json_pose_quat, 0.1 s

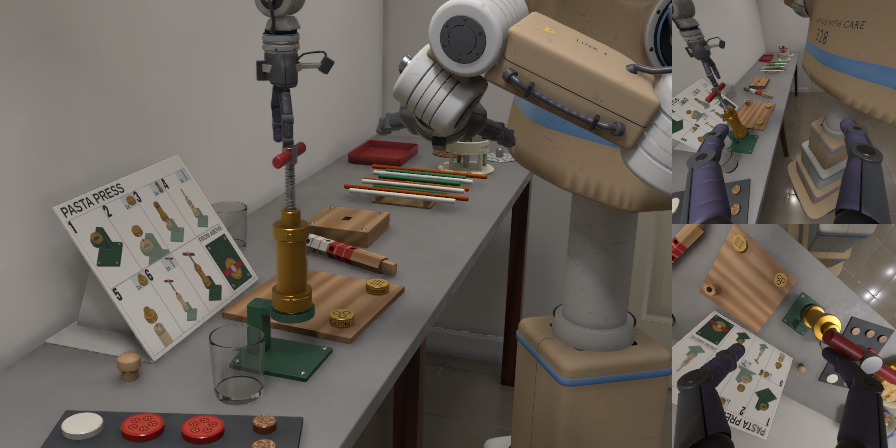R 451 -270 1258, 0 0 -100, 1 100 0, 91, tips 0 -54 146, 0 53 147. L 322 173 1359, -33 -87 -38, -93 38 -6, 126, tips 0 75 146, 0 -74 147. Base. Camera 662 1151 1583, -20 -93 -31, -98 21 0
{"right": {"position": [0.451, -0.270, 1.258], "rotation": [0.002, 0.004, 1.000, 0.000], "gripper": 0.091, "thumb": [0.000, -0.054, 0.146], "index": [0.000, 0.053, 0.147]}, "left": {"position": [0.322, 0.173, 1.359], "rotation": [0.449, 0.450, -0.697, 0.331], "gripper": 0.126, "thumb": [0.000, 0.075, 0.146], "index": [0.000, -0.074, 0.147]}, "base": [0.000, 0.000, 0.000]}

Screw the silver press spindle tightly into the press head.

{"right": {"position": [0.445, -0.269, 1.258], "rotation": [0.001, 0.003, 1.000, 0.001], "gripper": 0.090, "index": [0.000, 0.052, 0.147]}}
